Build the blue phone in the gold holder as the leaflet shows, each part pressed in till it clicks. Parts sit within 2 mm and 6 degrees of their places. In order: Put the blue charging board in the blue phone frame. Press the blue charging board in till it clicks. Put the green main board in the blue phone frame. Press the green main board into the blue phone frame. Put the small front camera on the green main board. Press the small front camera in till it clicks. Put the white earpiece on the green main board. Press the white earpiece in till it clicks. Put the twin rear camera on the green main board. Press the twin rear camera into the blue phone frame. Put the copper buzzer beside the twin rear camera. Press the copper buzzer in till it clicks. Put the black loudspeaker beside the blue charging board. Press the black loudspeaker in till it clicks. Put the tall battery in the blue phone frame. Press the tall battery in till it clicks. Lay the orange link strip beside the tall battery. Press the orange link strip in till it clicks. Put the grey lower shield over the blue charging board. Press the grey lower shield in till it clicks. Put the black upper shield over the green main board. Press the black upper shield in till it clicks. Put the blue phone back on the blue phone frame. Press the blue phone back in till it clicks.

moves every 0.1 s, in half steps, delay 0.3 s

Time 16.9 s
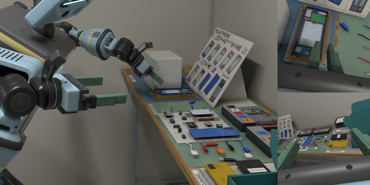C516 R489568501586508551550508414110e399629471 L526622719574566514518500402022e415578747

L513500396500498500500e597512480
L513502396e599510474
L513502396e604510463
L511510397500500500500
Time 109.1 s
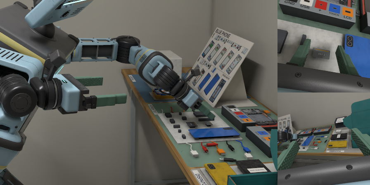C516 R489568501586508551550508414110e399629471 L566632642575565514519500402053e489584702

L500508500
L498516499
L498518499
L500518500
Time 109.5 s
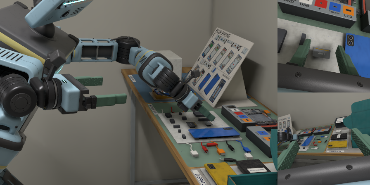C516 R489568501586508551550508414110e399629471 L566632642575564514519500402053e489585702

L500514500
L500508500
hold
hold
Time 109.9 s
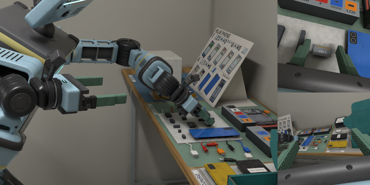C516 R489568501586508551550508414110e399629471 L566636642575565514519500402053e489587701

L500500500500500500495
hold
L500500500500500500495
hold
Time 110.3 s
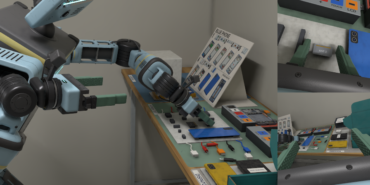C516 R489568501586508551550508414110e399629471 L566637642575564514519500402051e489588701

L500500500500500500495
hold
L500500500500500500495
hold
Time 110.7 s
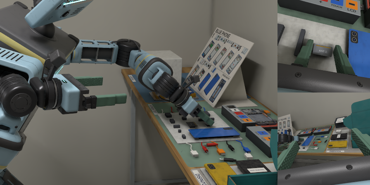C516 R489568501586508551550508414110e399629471 L566637642575564514519500402039e489588701

L500500500500500500495
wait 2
L499474502
L497448508
L485436533
L472442561e465466556
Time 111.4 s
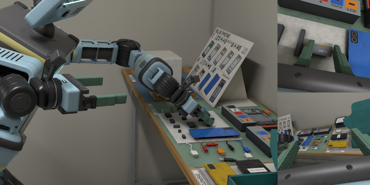C516 R489568501586508551550508414110e399629471 L566637642575564514519500402039e489588701

L462462583e449472574
L457484594e437484581
L455498597
L456496596
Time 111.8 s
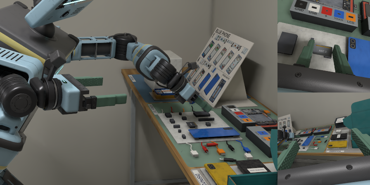C516 R489568501586507551550508414110e399628471 L563624649575564514519500402039e485582709

L456500596
L456502596
L455500597e410492553
L455500597
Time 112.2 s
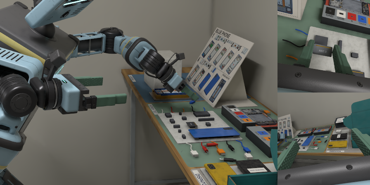C516 R489568501586507551550508414110e399629471 L553622670575564514518500402039e469580727

L456500596
L455504597502498501500
L453500596
L456500596
